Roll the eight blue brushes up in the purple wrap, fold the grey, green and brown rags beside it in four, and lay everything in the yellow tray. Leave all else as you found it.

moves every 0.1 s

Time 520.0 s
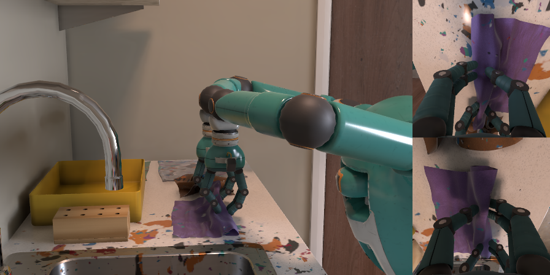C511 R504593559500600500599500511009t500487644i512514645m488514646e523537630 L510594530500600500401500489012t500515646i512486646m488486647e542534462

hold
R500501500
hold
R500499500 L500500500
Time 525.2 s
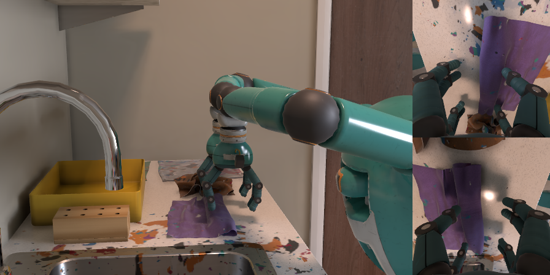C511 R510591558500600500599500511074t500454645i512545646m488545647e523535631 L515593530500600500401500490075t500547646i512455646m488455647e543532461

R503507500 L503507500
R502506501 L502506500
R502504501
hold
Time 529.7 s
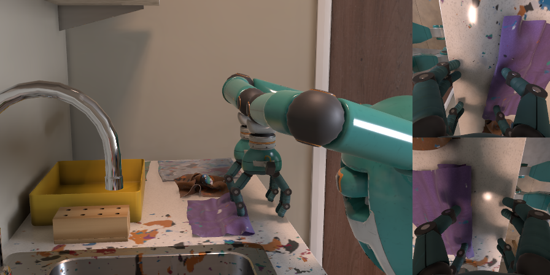C511 R527595560500600500599500511074t500454645i512545646m488545647e524536634 L531596532500600500401500489075t500546645i512455646m488455647e545532459

hold
Lt500501500
hold
Rt500500501
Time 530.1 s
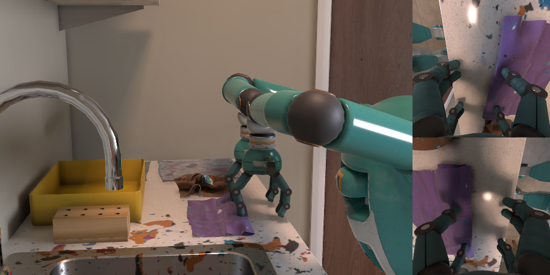C511 R527595560500600500599500511074t500454645i512545646m488545647e524536634 L531596532500600500401500489075t500546645i512455646m488455647e545532459

hold
hold
hold
hold
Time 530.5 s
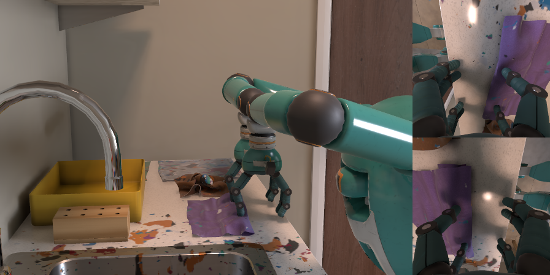C511 R527595560500600500599500511075t500453646i512545646m488545647e524536634 L531596532500600500401500489075t500547645i512455646m488455647e545532459

hold
hold
hold
Rt500500499
hold
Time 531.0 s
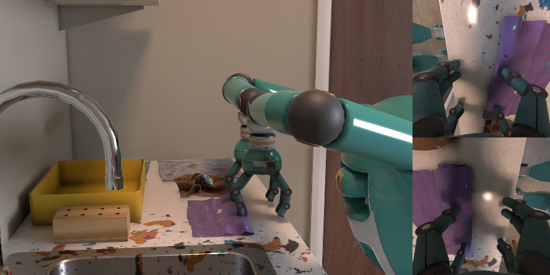C511 R527595560500600500599500511075t500453646i512545646m488545647e524536634 L531596532500600500401500489075t500547645i512455646m488455647e545532459

hold
R500496500t500494500i500506500m500506500 L500497500t500507500i500494500m500494500
R500492500t500483500i500514500m500514500 L500493500t500515500i500485500m500485500
R500491500500501499500t500476500i500519501m500522500 L500490500t500519500i500480500m500480500
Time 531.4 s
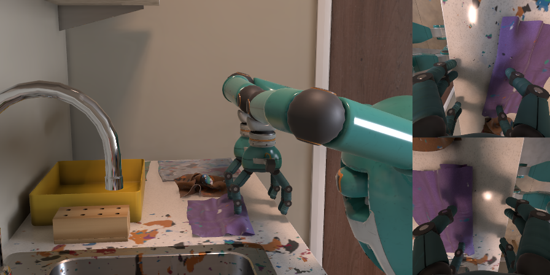C511 R527593560500600500599500511095t500442646i512555647m488555647e524535634 L531594532500600500401500489095t500557646i512445647m488445647e545531459

R499492500t500483500i500516500m500519500 L500491500
R494494499i500512500 L494495499
R489498498t500497500 L488498499499500499500
R484500498 L483499498
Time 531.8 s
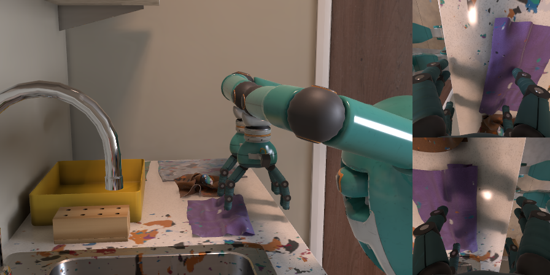C511 R524591560501600500599499510124t500429646i512570647m488570647e524535634 L528592531501600500401501489116t500567646i512434647m488434647e545531459

R481500498t500499500 L480499498500500500500
R480500498 L478500498
R479500498t500501500 L478500498
R480500498 L479500498
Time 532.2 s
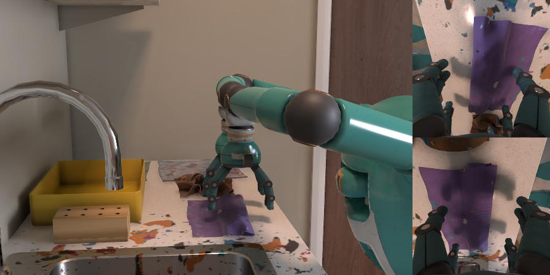C511 R514591559501600500599499510124t500429645i512570647m488570647e523536633 L518592530501600500401501489117t500567645i512434647m488434647e544532460

R483501498e499499496 L482500498
R487503498 L486502498
R491504499 L490505499500500500500
R493507499 L493507500
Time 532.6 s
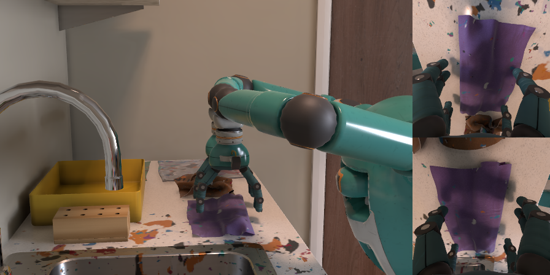C511 R509592558501600500599499510124t500429646i512570647m488570647e523537631 L512594530501600500401501489117t500567645i512434647m488434647e542534462

R494508499500500499500 L495507500500500499500
R497508499 L497508500
R500507500 L499508499
R500508500 L500508500
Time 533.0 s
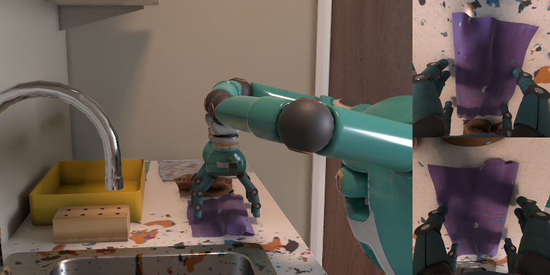C511 R508596558502600500599498510124t500429646i512570647m488570647e522539631 L511597530502600500401502489117t500567645i512434647m488434647e542536462

R500508500 L500508500
R500507500 L500507500
R500505500 L500505500
R500503500 L500503500
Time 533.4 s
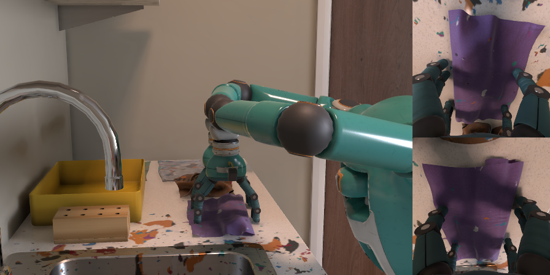C511 R508598558502600500599498510124t500429645i512570647m488570647e522541631 L511600530502600500401502489117t500567645i512434647m488434647e541537462

hold
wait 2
L500501500
R500501500
L500501500
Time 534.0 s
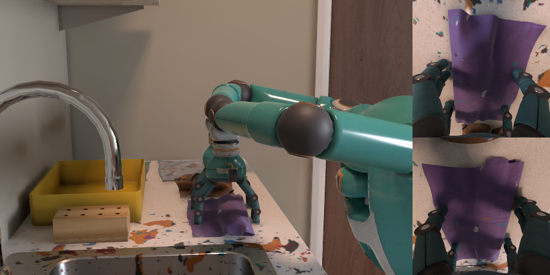C511 R508599558502600500599498510124t500429645i512570647m488570647e522541631 L511600530502600500401502489117t500568645i512434647m488434647e541538462

L500501500
R497501500 L497502500
R494501500 L494502499
R493501499 L492501499
R492501499t500499500 L492501499
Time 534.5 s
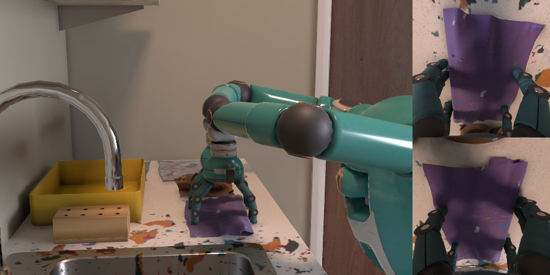C511 R506599558502600500599498510124t500429645i512570647m488570647e522541630 L509600529501600500401501489117t500567645i512434647m488434647e541538463

R492501499 L493501499
R493502499 L493501499
R493501499 L493501499
R493501500t500501501 L492501499
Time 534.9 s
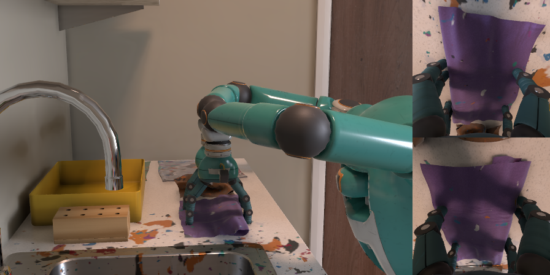C511 R503599558502600500599498510125t500428645i512570647m488570647e521542629 L506600529501600500401501489117t500567645i512434647m488434647e540538463

R492501500 L492501499
R492501499 L493501500
R493502499t500501500 L493501499
R492502499t500503501i500498501m500498501 L492501499
